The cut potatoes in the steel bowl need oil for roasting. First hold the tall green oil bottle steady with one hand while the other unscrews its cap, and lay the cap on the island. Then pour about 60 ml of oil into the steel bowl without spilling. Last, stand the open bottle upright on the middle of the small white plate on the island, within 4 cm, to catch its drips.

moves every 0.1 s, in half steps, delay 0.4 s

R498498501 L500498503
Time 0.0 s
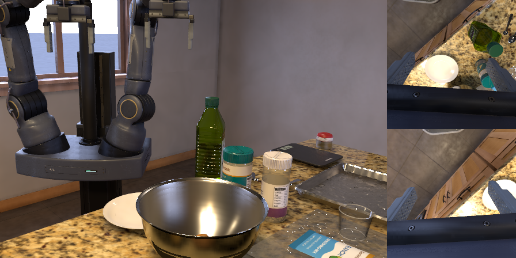C515 R412520538500600500600500497110e352490580 L483515539500600500600500498110e457488606

hold
R500500503e492504486
Re486506478 L497500502
Re487506475
Re488508477
Re488508477
Re490510475 L500498503500500500460
R504502505502504496500 L501500502500504500460
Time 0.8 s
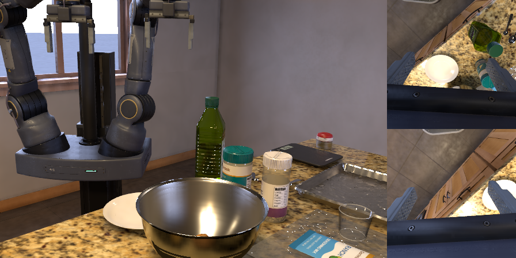C515 R412520538500600500600500497110e351491577 L483515539499600500600501498110e457488606

R512510506504508492500 L503502500500510500460
R526520508511516485500 L510506500500520500500
R541530510517522475500 L516512498500530500500
R551536510521528470500 L519516496500536500470
R557540511521532468500 L520516498500540500500
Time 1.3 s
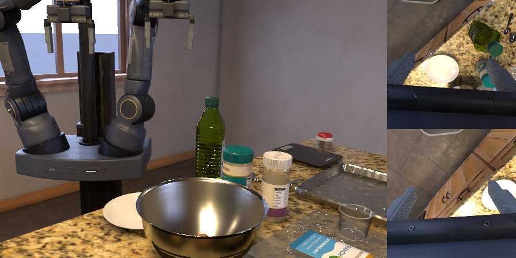C515 R412520538501600501600499496110e348492571 L483515539499600500600501496110e457488606

R558540512523532466500 L520516498499542498500
R560540511521534465500 L520516498499542498500
R559538509521534465500 L520516498500540500500
R559538509524532465500 L522516496500540500500
R559536509524532465500 L522516496500540500500
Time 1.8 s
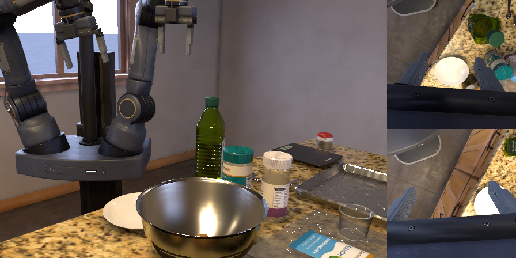C515 R425530540526595514593478470110e345493571 L488519538499600501594501466070e462488606

R560538508521534465500 L520516498500542500500
R557536508521534465500e483506490 L520516498500542500500
R556534506521532465500 L520516498499540498500
R555536505521532465500 L521516495499540498500
R558536505521532465500 L521516495500542500500
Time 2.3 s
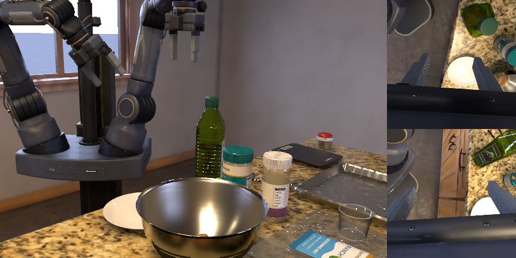C515 R441540542559578520570463439110e340493571 L494524536499600501575501433066e466489605

R557536503523534466500 L520516498500540500500
R556536502523534466500 L520516498500540500500
R552538504523532466500 L520516498499540498500
R547536503519530469500 L519514496499538498500
R546534502519532469500e515656343 L519514496500538500500
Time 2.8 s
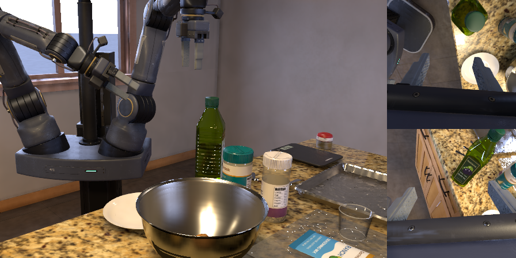C515 R457550543584553512536461415110e338496566 L500528535499600501544501410066e470490604

R546530499521532468500e540668365 L519516496500538500500
R547528500520530466500e567662402 L520516498500538500500
R550532501521532465500e585670423 L519514499500540500500
R550536498521532468500 L520514498500540500500
R553544494519528472500 L520516498499542498500
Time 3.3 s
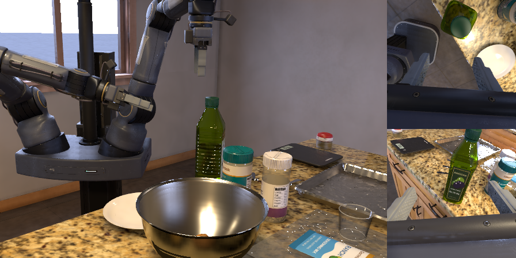C515 R471560543596526493500474403110e339520535 L506533533500600501510501401066e472490602

R555550490513520481500 L520516498499540498500
R558556488507512490500 L518514497500538500500
R552552487503504493500 L515512497500532500500
R541542488500502497500 L510508497500524500500
R523524494 L506504501499514498500
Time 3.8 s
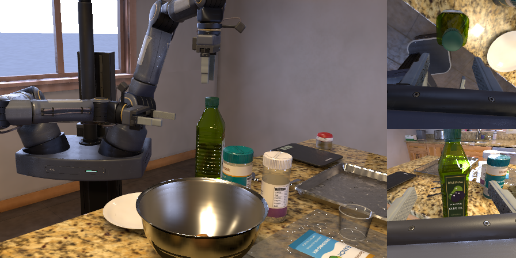C515 R483569542596504471472495404110e361561518 L512537532500600500476500403066e475491600

R507508500
hold
L497498502500500500500
hold
hold
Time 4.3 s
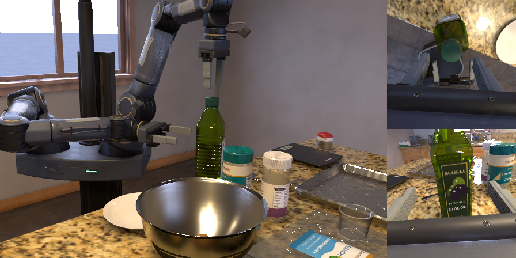C515 R496581538594500466466500406110e372576520 L516541531500600500452500412066e477491599

hold
R497496502 L496496505
hold
R497496502
L497498502
R497498502
R498498501
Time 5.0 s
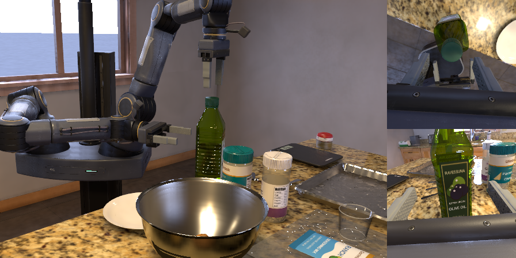C515 R496581538594500466466500406110e373576520 L516540531500600500452500412066e477491599

R509502496500494500500 L497504502
R526504488500490500500 L497510502
R544508478500486500500 L496520501
R560510474500482500500 L496528501
R564510476500484500500 L494528502
R560506484500490500500 L494524502
R556502489 L497522502
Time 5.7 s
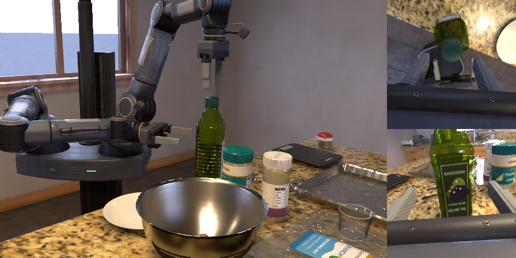C515 R498581537595500469469500405110e373576520 L515541531500600500452500412066e477491599

R556500492 L498522504
R543498494 L498516501
R529498496 L497510502
R514500499 L497504502
hold
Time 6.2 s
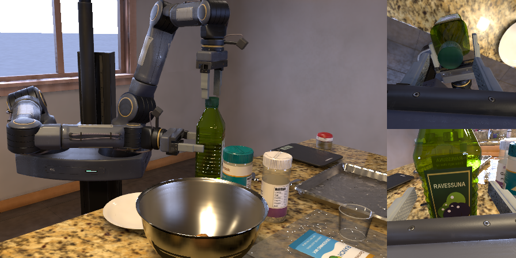C515 R514583531598501480480500402110e381579523 L515549531500600500452500412066e476491600

hold
R497496500500500500460
R498498501500500500460
R497498502499500498460
R498498504499500498460
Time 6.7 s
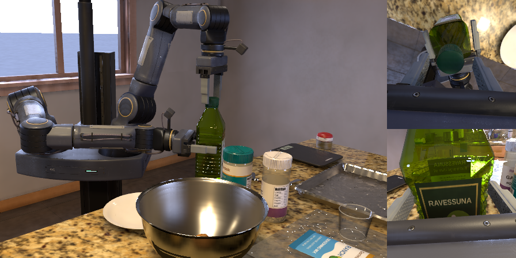C515 R522584530598501480480500402110e388579526 L515552531500600500452500412066e476491600

R498498501500500500460
R498498501500500500460
R497498502500500500490
R497498502500500500490
R498498501500500500490
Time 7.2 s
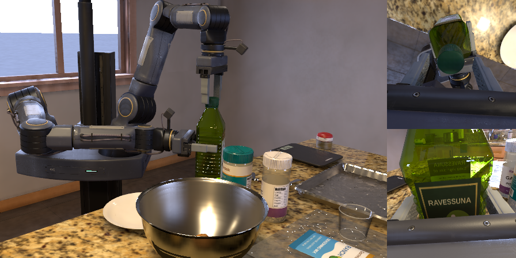C515 R522584529598500480480500402081e388580526 L515552531500600500452500412066e476491600

hold
hold
hold
hold
hold
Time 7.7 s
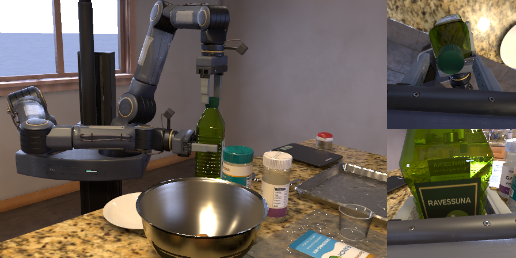C515 R522584529598500480480500402080e388580526 L515552531500600500452500412066e476491600

L498498501500500500460
L498498501500500500460
L497498502500500500460
hold
L498498504500500500460
L500498503500500500460
R498498504 L497498502500500500490
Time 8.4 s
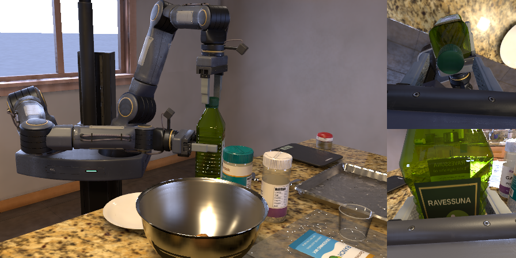C515 R522584529598500480480500402080e388580526 L515552531500600500452500412066e476491599

L497498502500500500490
L497498502498490501490
L498498501498470501500
L497498500500444500500
L498498501500414500500
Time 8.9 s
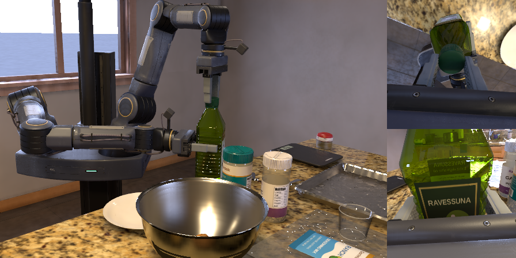C515 R522584529598500480480500402080e388580526 L515552531500600500452500412038e476491600

L498498501499396498500
L498498504499390498500
L497498502500394500500
L498498504500396500500
L498498504500396500500
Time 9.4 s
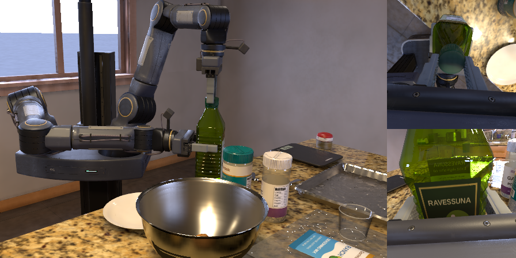C515 R522584529598500481481500402080e387580526 L515552531500600500495500400038e476491599

L498496504500396500500
L497496502500396500500
L497496502500396500500
L495496504500394500500
L496496505500398500500
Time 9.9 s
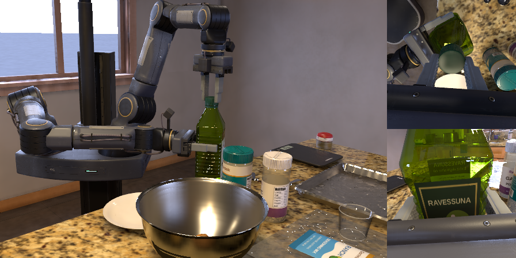C515 R522584530598500480480499402080e388580526 L515551531500600500580500440038e476491600

L496496505500396500500
L495496504500396500500
L495496504500394500500
L495496504501396502500
L495496504500396503500
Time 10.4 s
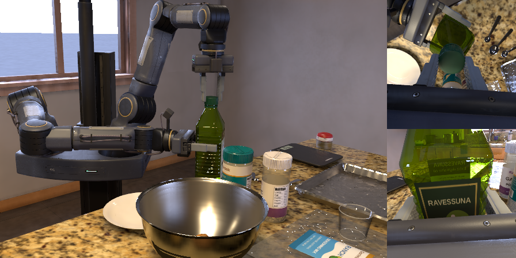C515 R522583530598499480480499402080e387581526 L515551531501600500595500530038e476491600

L495496504498398501500
L494496502500398500500
L494496502501396502500e497500492
L494496502500396503500
L495496504498388501500
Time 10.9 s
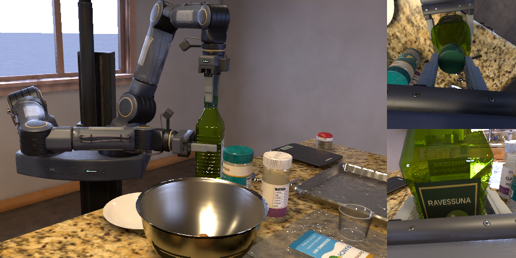C515 R521583529598499480480500402080e387581526 L515551531501600500539500592038e476491600

L494494502498392501500
L493494500498396501500
L496494501498396501500
L496494501498398501500
L496494501498404501500
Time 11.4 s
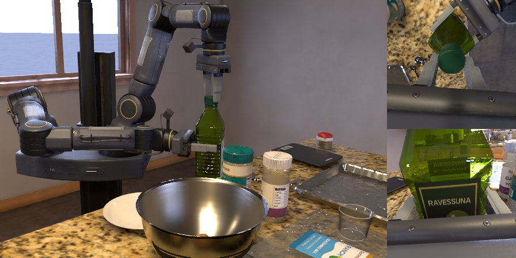C515 R521583529598499480480501402080e387581526 L515551531501600500440500580038e475491599

L496496501498424501500
L496496501500452500500
L496496501500476500500
hold
L496498501
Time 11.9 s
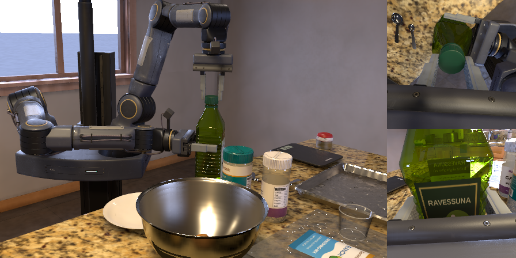C515 R522584529598500479479501402080e387580526 L515550531500600500400500502038e475491599

hold
L496496501
L496490501
R500496503 L496480501
R500490503 L496468501
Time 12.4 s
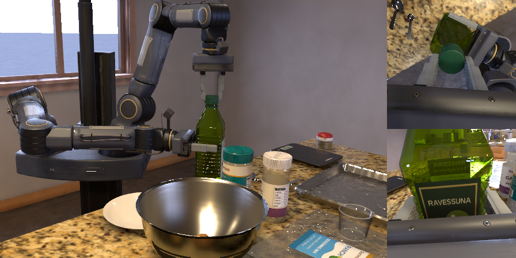C515 R522584529598500480480500402080e387580526 L515550531500600501401500486038e475491599

R500482503 L496456501
R498470501 L497446502
R493462487 L498448504
R491464470500498500500 L497458502
R487470448500494500500 L498480504
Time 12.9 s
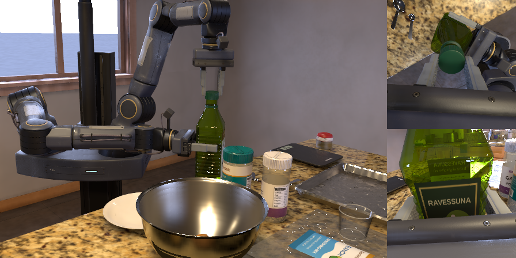C515 R522583529598500480480501402080e387580526 L515547531500600501401500486038e475491599

R482476431499492498500 L500504510
R480480421499492498500 L502532516
R477478418500490500500 L501560519
R479474419500488500500 L500580517
R479470419499488498500 L499592513
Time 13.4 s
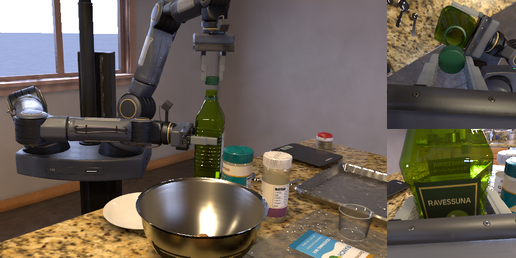C515 R520576521598501483483500402080e385573524 L515537531500600500401500486038e477491598

R479470419499488498500 L499600508
R480470428500488500500 L498600504
R485474442500490500500e524496510 L497600502
R488480459500494500500e526500508 L497600502
R492490479500496500500e517500507 L500602503
